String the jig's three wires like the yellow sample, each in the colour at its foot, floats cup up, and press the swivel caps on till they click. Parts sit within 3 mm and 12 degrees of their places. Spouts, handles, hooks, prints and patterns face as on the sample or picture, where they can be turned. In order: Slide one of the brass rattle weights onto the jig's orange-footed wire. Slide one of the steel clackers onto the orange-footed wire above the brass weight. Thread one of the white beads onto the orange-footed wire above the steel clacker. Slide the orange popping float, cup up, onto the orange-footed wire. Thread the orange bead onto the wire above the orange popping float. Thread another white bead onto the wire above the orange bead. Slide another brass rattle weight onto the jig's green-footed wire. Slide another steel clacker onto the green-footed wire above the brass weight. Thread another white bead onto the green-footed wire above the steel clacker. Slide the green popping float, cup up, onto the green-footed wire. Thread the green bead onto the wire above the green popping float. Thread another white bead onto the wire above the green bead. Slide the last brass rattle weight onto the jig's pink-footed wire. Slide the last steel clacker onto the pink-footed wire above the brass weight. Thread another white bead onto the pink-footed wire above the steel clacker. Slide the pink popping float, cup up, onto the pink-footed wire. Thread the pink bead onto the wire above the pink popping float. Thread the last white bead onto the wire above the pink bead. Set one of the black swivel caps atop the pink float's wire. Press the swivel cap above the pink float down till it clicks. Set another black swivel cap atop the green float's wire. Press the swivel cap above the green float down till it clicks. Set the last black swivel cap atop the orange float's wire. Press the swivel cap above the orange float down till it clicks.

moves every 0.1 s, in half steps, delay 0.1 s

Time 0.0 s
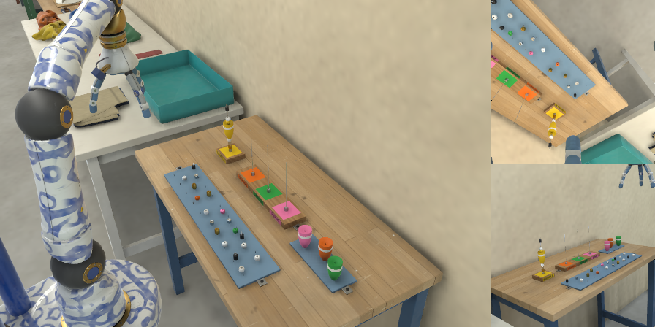C535 R416633508500600500429500570142t500418647i571541647m429541647e400601435

hold
B503503500
B510511500
B520521500
B530529500
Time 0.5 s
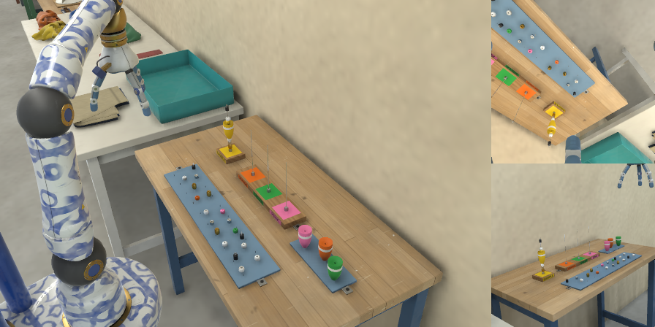C535 R416633512500600500429500570142t500418647i571541647m429541647e400601437

B536535499
B540540499
B540540499
B537538500
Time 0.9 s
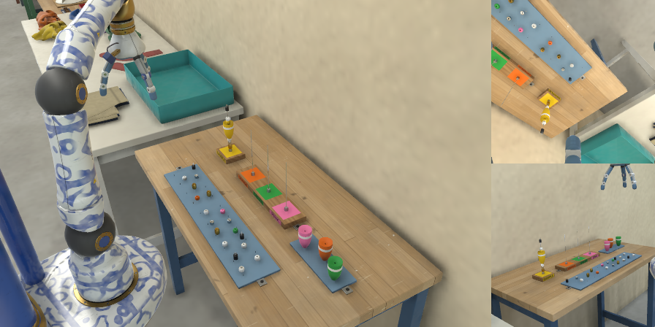C535 R416633535500600500429500570142t500418647i571541647m429541647e400601458

B532532500
B525525500
B515515500
hold
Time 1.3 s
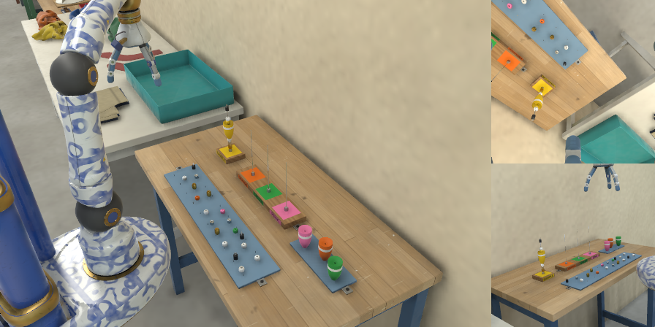C535 R416633554500600500429500570142t500418647i571541647m429541647e400601478

hold
hold
hold
hold
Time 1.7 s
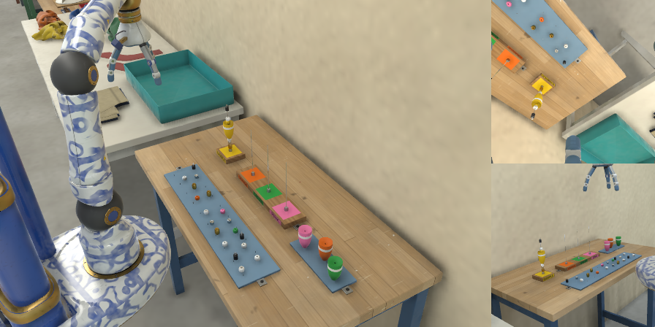C535 R416633554500600500429500570142t500418647i571541647m429541647e400601480

hold
hold
hold
R504516503500502500500t500504500i497498500m503498500
R510532503500504500500t500509500i492495500m508495500
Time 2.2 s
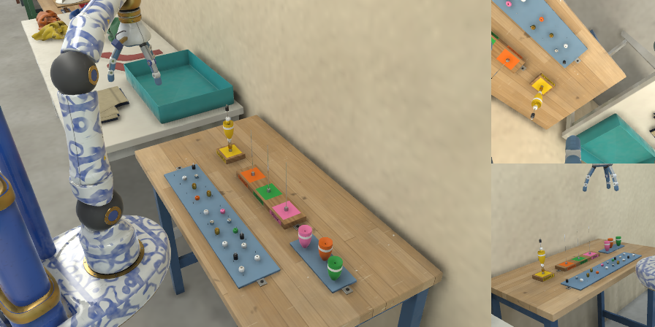C535 R416633554500600500429500570142t500418647i571541647m429541647e400601480

R515548506500506500500t500512500i490494500m510494500
R517560508500510500500t500510500i491495500m509495500
R520572513500514500500t500507500i491495500m509495500
R522582513500516500500t500505500i491495500m509495500
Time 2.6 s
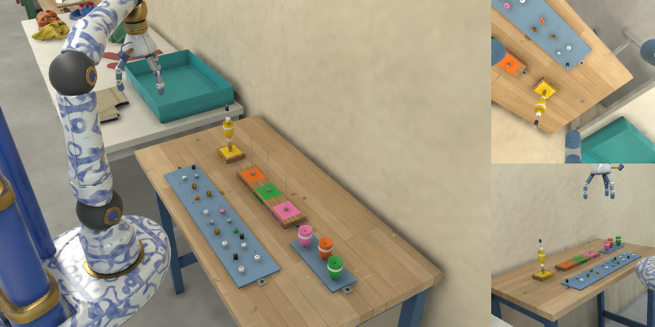C535 R418641555500600500432500573126t500429647i561535647m439535647e399600479

R524588513502518500500t500505500i491495500m509495500
R525588511502522498500t500506500i491495500m509495500
R527588512500524498500t500507500i491495500m509495500
R526588514500524500500t500508500i491495500m509495500
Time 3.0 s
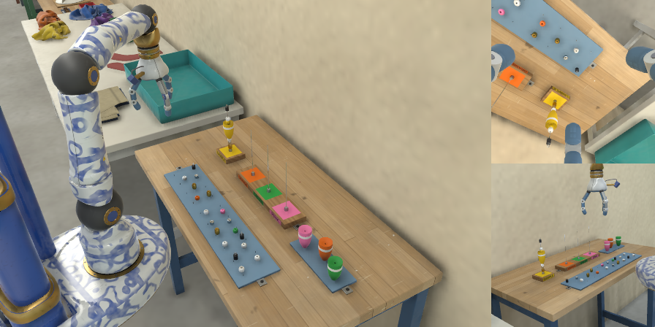C535 R424662558500600500444500583102t500438647i550529647m450529647e401601480

R526588514502524500500t500508500i490494500m510494500
R525588511502524500500t500508500i490494500m510494500
R525588511500524500500t500508500i490494500m510494500
R524588513500526498500t500508500i489494500m511494500
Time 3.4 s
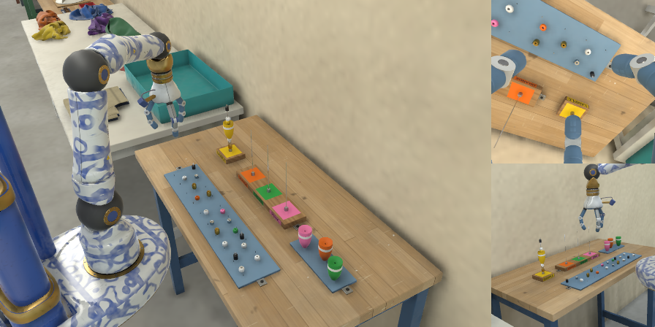C535 R429682561499600500460500592078t500447647i538522647m462522647e405602485

R524588513502524498500t500511500i489494500m511494500
R524586513502524500500t500512499i489493499m511494499
R525588511500524500500t500513499i490494499m510494499
R523588511500522498500t500513500i495497500m505497500
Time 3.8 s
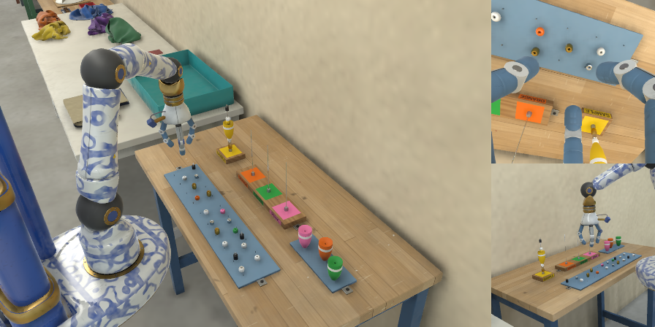C535 R435701564499600500478500597050t500460647i526515647m474515647e412605493

R517590508502518498500t500512500i496498500m504498500
R511588506502516500500t500505500i499500500m501499500
R507576505500514500500t500505498i490495496m510494496
R504560503500512498500t500502500i499499500m501499500
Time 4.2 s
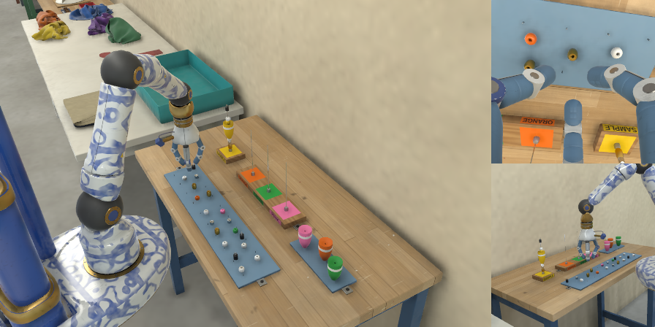C535 R438719565500600500491500600033t500474647i520512647m480512647e419610503

R500542500502508498500t500503500i497498499m503498499
R500526498502504500500t500510497i490494495m510494495
R500512500500502500500t500502500i503502501m497502501
R500502500t500499501i505503502m495503502
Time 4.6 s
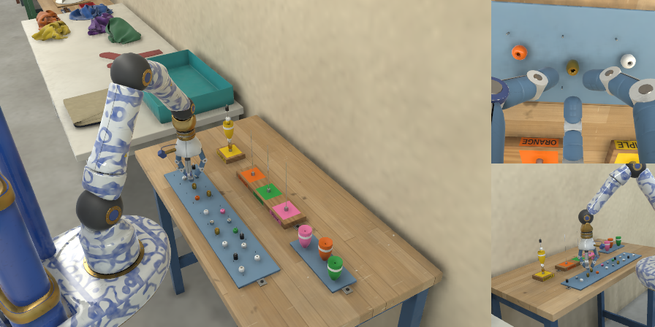C535 R439731566500600500499500600019t500479645i514508644m486508644e422614508

hold
hold
R502520500
R504540501t500502500i498499500m502499500
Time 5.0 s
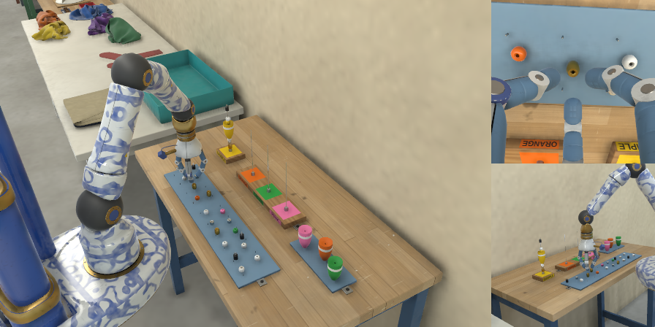C535 R439732566500600500499500600027t500478646i518511646m482510646e422614508

R502546502t500504500i496498500m504498500
R500540500t500504500
R500526498t500504500i496498500m504498500
R500512500t500504500i496498500m504498500
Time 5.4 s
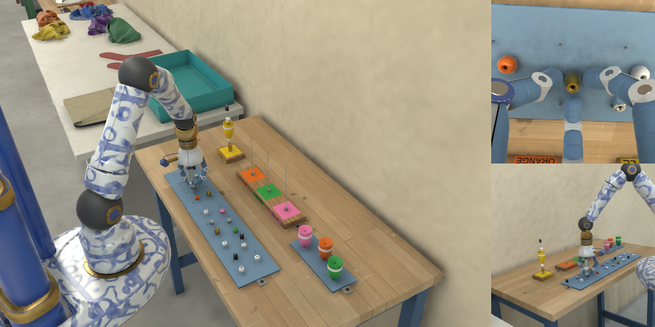C535 R439741566500600499499501600021t500481646i516509646m484509646e425618513

R500504500t500504500i496498500m504498500
Rt500504500i496497500m504498500
Ri496497500m504497500
Rt500503498i496497497m504497497
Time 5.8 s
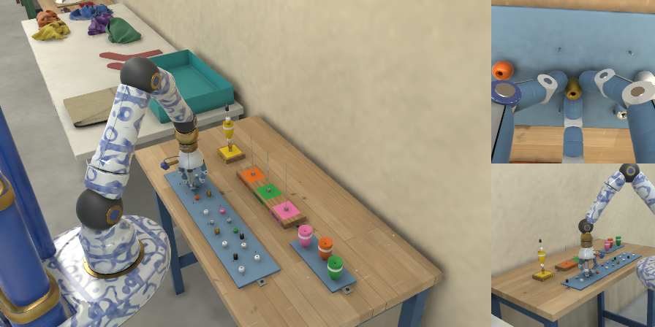C535 R439742566500600500499500600013t500486647i512507647m488507647e425618514

R500498500t500507496i491495494m509495494
R500486500t500511494i487493491m513493491
R502470500t500510495m513494493
R506448501i488493493
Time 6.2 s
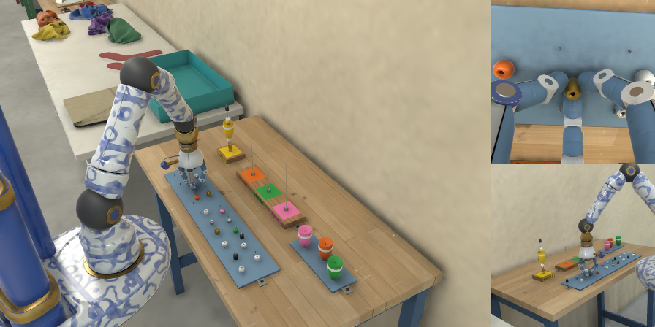C535 R439741566500600500499500600010t500486646i511507646m489506646e425618514

R516430504
R531422508500498500500
R545420510500496500500
R557424514500494500500
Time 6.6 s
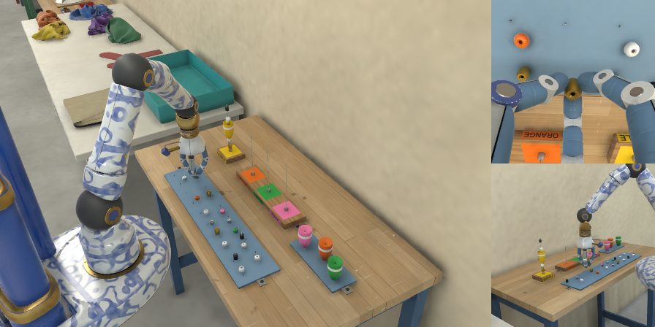C535 R443727567500600500499500600010t500487646i511507646m489506646e423613507

R560426516500494500500
R562428516500494500500
R565428515500494500500
R564428517500492500500
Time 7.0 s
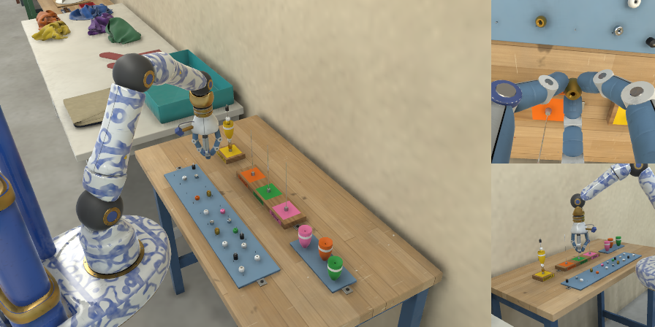C535 R456711570500600500494500600010t500487646i511507646m489506646e425612503

R564430517500492500500
R568434517500494500500
R574440518500494498500
R578452520
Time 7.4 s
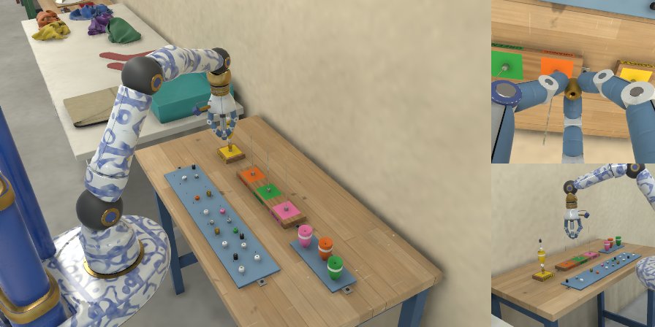C535 R470695573499600500489500599010t500487646i511507646m489506646e430615505

R582464521500496500500
R570482517
R551496513
R525500507500498498500
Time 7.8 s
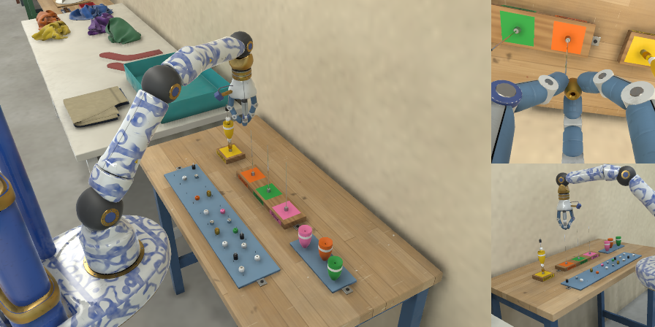C535 R487687577499600500486500599009t500487646i511507646m489506646e439624511

hold
hold
hold
R500518500
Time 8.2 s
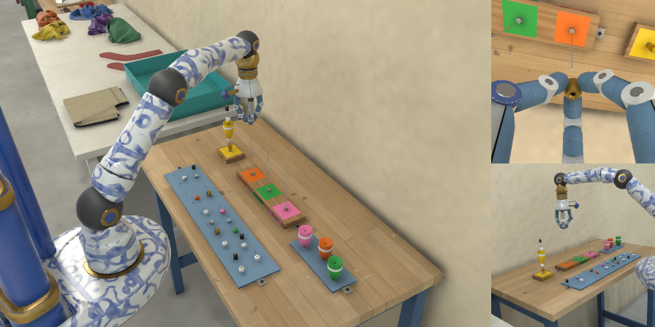C535 R490687578500600500485500599009t500487646i511507646m489506646e441627513

R502534498
R502532498
R500524498
R498524500
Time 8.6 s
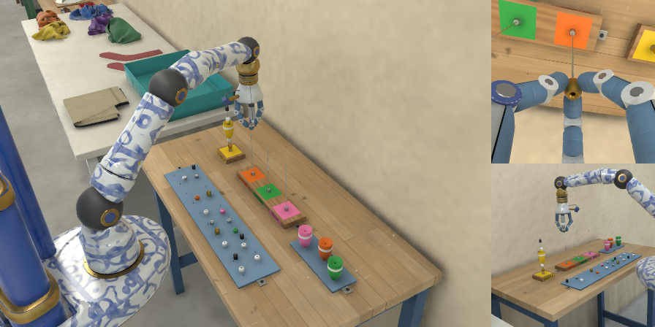C535 R490692578500600500485500599009t500487646i511507646m489506646e441627513

R500528500
R500542500
R500554500
R500566500
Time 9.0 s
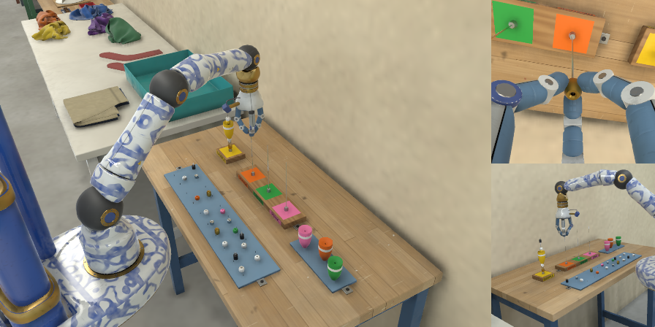C535 R490699578500600500485500599009t500487646i511507646m489506646e442627513

R500572500t500507497i491494495m509497496
R500558498t500502499i497498499m503499499
R500534500t500499500i501500500m499500500
R500514500t500499500i501501500m499500500
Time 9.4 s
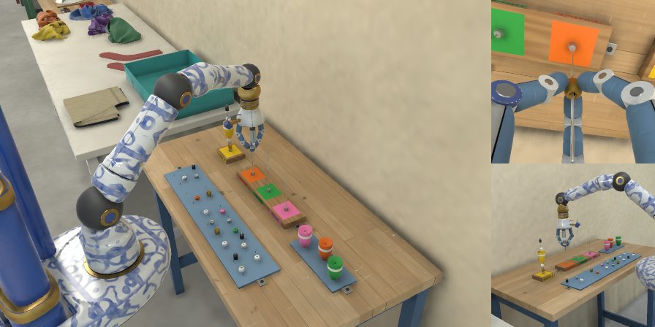C535 R490714578500600500485500599010t500486646i512507646m489506646e444630514

Rt500498499i501501499m499501499
Rt500498499i502501499m498501499
Rt500494500i505503500m495503500
R498500500m494503501
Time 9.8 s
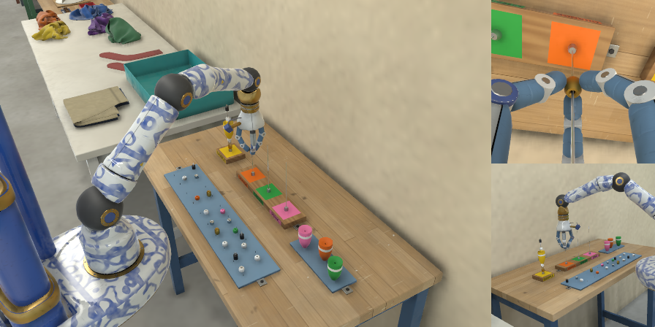C535 R490715578500600500485500599015t500484645i513508646m487507646e444630514

Rt500496501i504502501
Rm497502501
R492498503
R477498509
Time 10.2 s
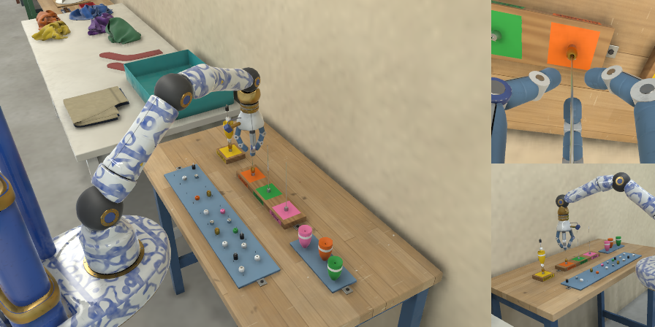C535 R490716578500600500485500599026t500479646i518510646m482510646e444630514

R453500516
R430502523m501500500
R413512519
R404528511
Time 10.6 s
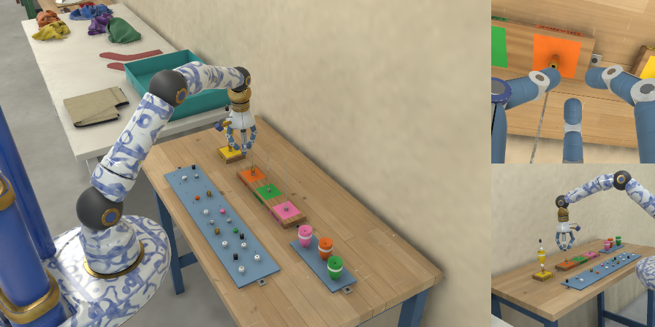C535 R480716581500600500485500599027t500478646i518510646m481511647e440627515

R401538503t500501500
R402542497
R402546493
R404548493
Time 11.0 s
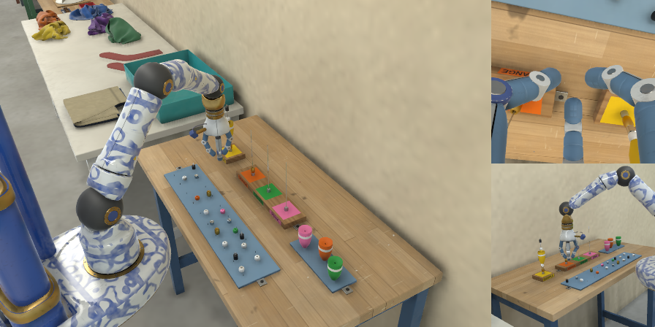C535 R459723583500600500485500599026t500479646i518510646m482511647e431622516

R418540495
R440528496
R464516497
hold
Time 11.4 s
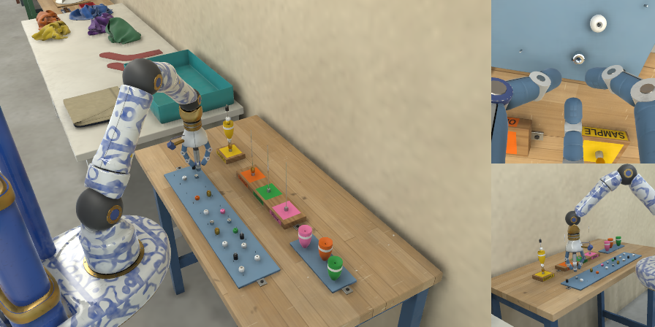C535 R441732581500600500485500599026t500479646i518510646m482511647e425621518

hold
hold
R500500500
R500504500
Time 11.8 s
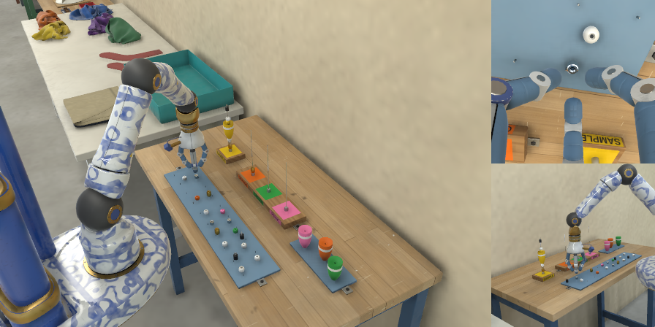C535 R440733581500600500485500599026t500479646i518510646m482511647e424621518

R500520500
R500536498t500503500i497499500m503498500
R500540500t500505500i496498500m505497500
R500534500i496498500
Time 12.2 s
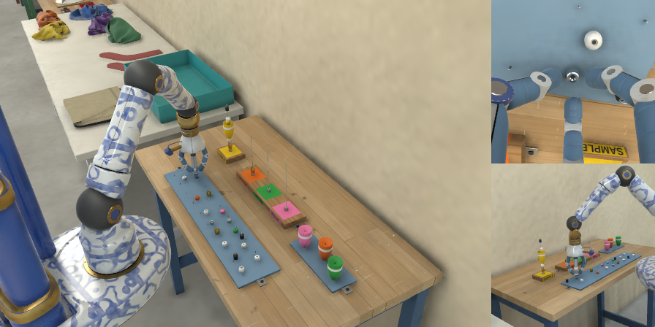C535 R440738581500600500485500599023t500481646i517510647m483510647e425623520

R500522500t500505500i496497500m505497500
R500512498t500504500i496497500m505497500
Rt500505500i496497500m505497500
Rt500505500i495498500m505497500
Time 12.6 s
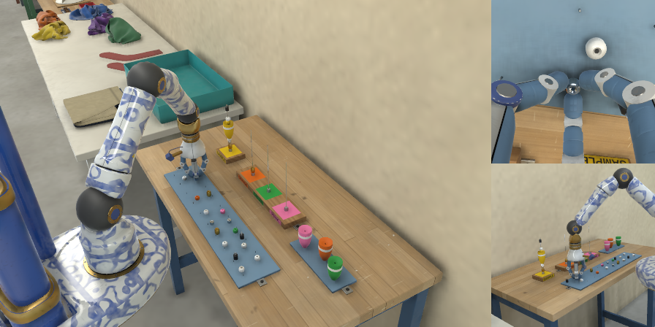C535 R440743581500600500485500599011t500487647i513507647m489507647e426625522

Rt500501499i498499499m502499499
Rt500504497i493496496m507496496
R500500500t500509495i488493492m512493492
R500484500t500511494i486493491m514492491
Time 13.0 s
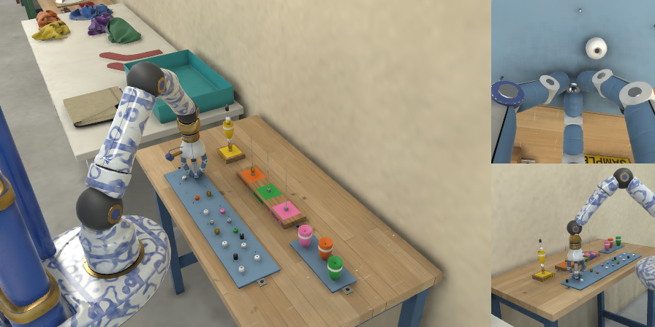C535 R440742581500600501485499599009t500487647i511506647m490506647e426625522

R502464498500502500500
R510440497500504500500t500510495i488494493m513492492
R522422499498506500500
R541412497498510500500
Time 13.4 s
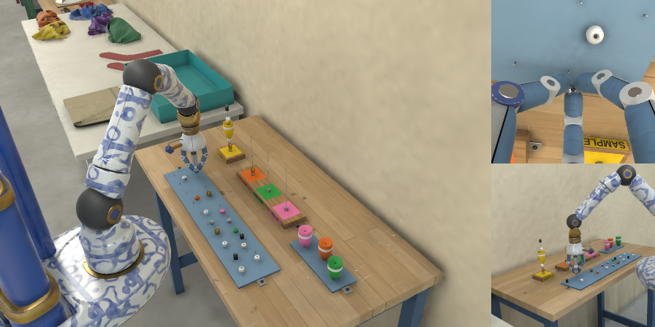C535 R441735581500600500486500599007t500488646i510506646m490506646e425622519

R557412495500514500500
R567414495500518500500
R573418496500522500500
R573420496500522500500
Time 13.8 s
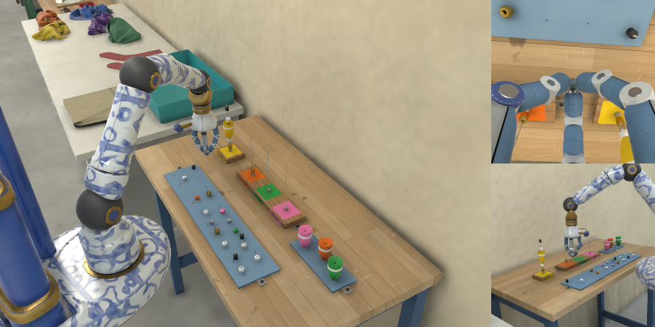C535 R454714580500600500498500600007t500488646i510506646m490506646e425617512

R573420496500522500500
R575422496500522500500
R581426495498522500500
R592440494498520500500
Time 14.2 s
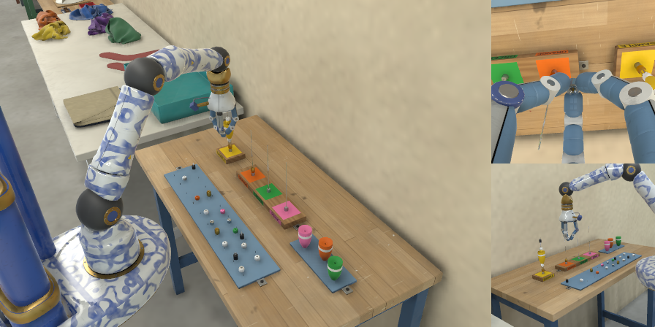C535 R468699579500600501513499599007t500488646i510506646m490506646e429617510

R592456494500516500500
R577478494500512500500
R553492497500508500500
R526500499
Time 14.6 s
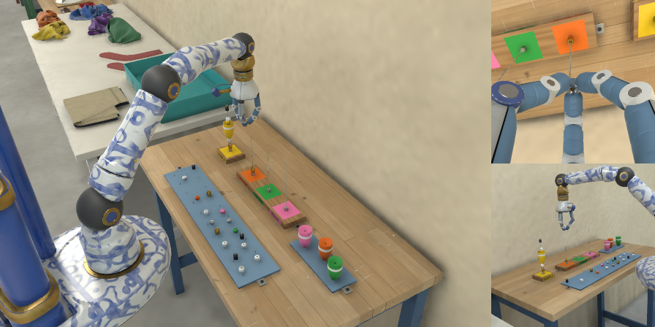C535 R488688578499600500526500597007t500488646i510506646m490506646e437624513

Rm513491491
hold
hold
R502514500500500498500
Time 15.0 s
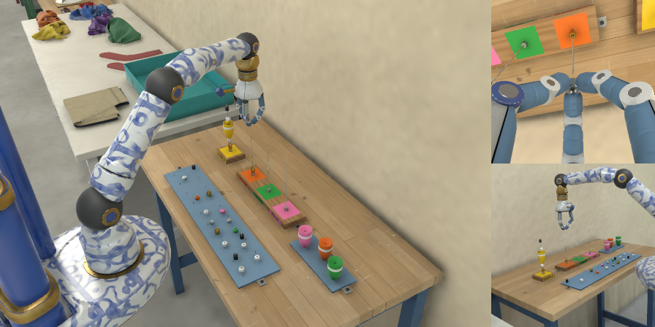C535 R490688578500600500527500596007t500488646i510506646m490506646e439626514

R502528500
R502528502
R502522500
R500522500
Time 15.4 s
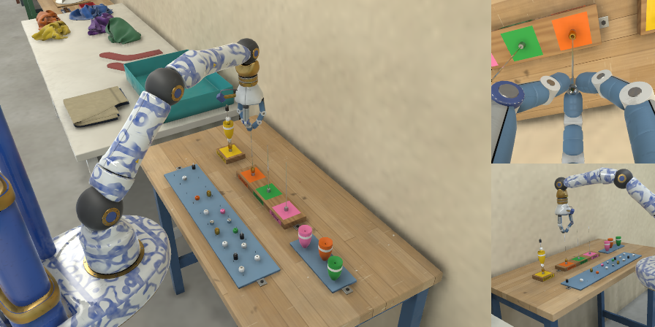C535 R490693578500600500527500596007t500488646i510506646m490506646e439626514

R500528500
R500542500
R500556500
R500566500
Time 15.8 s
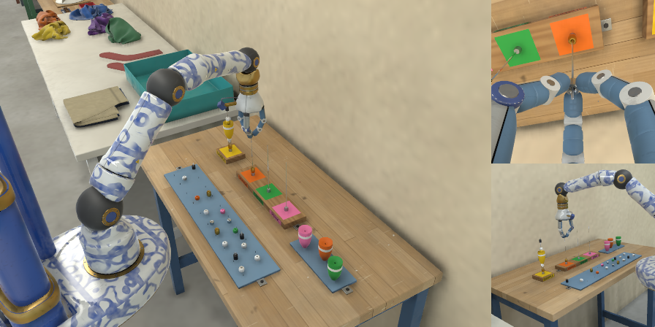C535 R490701578500600500527500596007t500488646i510506646m490506646e440627514

R500570500t500508496i492495495m510493494
R500556498t500503499i497498499m503498498
R500534498t500499500i500501500m499500500
R500514500t500499500i501501500m499501500
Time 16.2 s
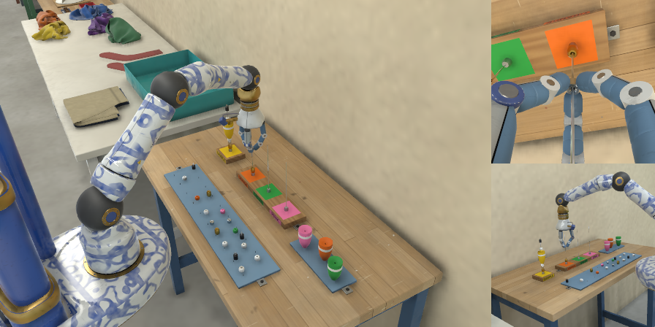C535 R490715578500600500527500596008t500488646i511506646m490506646e441629516

Rt500498500i501501500m499501500
Rt500498500i502501500m499501500
Rt500494500i505503500m495503500
Rt500494500i505503500m494503500
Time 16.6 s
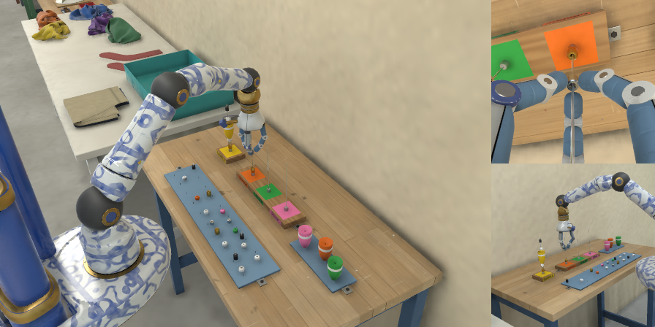C535 R490716578500600500527500596013t500485646i513507646m488507647e442630516

hold
R498500498
R496500483t500499500i501501500
R490498466
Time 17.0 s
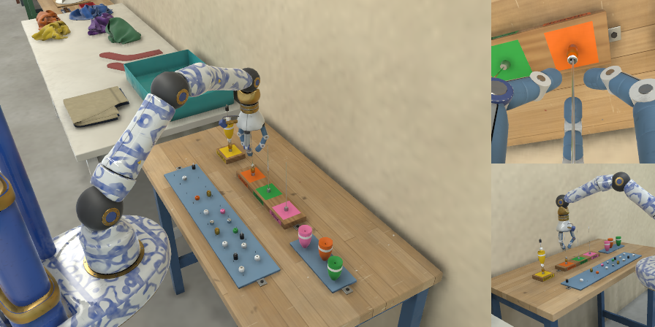C535 R490716577500600500527500596024t500480646i517510646m483510647e442630516

R481498445
R473502430t500499500i502501500m499501500
R458512422
R444522422
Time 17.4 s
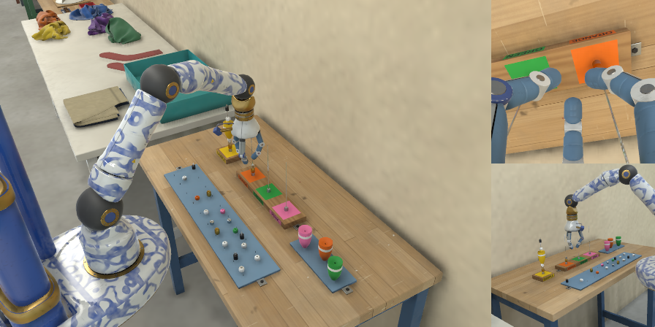C535 R485716565501600501527499596026t500479646i518511646m482510647e438622509

R435530429
R432534432498500502500
R430538434
R430538434
